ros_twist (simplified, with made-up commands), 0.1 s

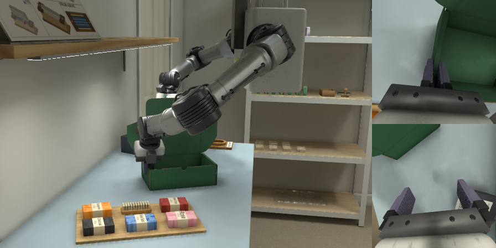R 349 -210 174, 11 49 -87, 98 -21 0, 94. L 423 105 64, 7 -37 -93, -98 -19 0, 9. Base. Camera 419 1539 524, -9 -97 -21, -100 8 2

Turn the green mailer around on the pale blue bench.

right_twist: {linear: {x: 0.000, y: 0.000, z: 0.000}, angular: {x: 0.00, y: 0.00, z: 0.00}}
right_gripper: {position: 0.094}
left_twist: {linear: {x: -0.018, y: 0.068, z: -0.001}, angular: {x: 0.00, y: 0.00, z: 0.74}}
left_gripper: {position: 0.007}
cmd_vel: {linear: {x: 0.000, y: 0.000}, angular: {z: 0.00}}
